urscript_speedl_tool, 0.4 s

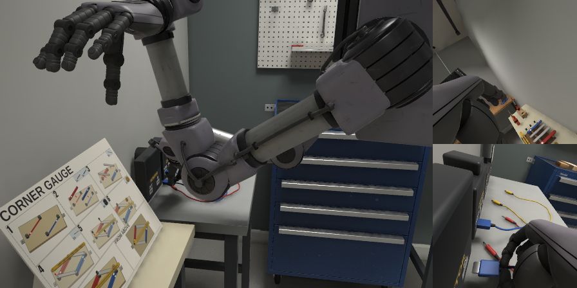R -143 528 1121, -32 94 9, 50 9 86, 0, tips 14 36 109, 21 50 110, 5 45 65, -12 42 58, -28 39 53. L -168 74 466, -28 85 -44, 34 52 78, 96, tips 15 12 123, 26 -105 124, 5 -106 125, -16 -106 122, -40 -102 103. Base. Camera 571, 0 32 95, 100 0 0

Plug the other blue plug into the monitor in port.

speedl(in_tool([0.023, -0.010, 0.006, 0.00, -0.01, -0.01]), a=5) # right
rq_move(255) # right
set_thumb([0.000, 0.000, 0.000]) # right
set_index([0.000, 0.000, 0.000]) # right
set_middle([0.000, 0.000, 0.000]) # right
set_ring([0.000, 0.000, 0.000]) # right
set_little([0.000, 0.000, 0.000]) # right
speedl(in_tool([0.000, 0.000, 0.000, 0.00, 0.00, 0.00]), a=5) # left
rq_move(0) # left
set_thumb([0.000, 0.000, 0.000]) # left
set_index([0.000, 0.000, 0.000]) # left
set_middle([0.000, 0.000, 0.000]) # left
set_ring([0.000, 0.000, 0.000]) # left
set_little([0.000, 0.000, 0.000]) # left
set_base([0.000, 0.000, 0.000])
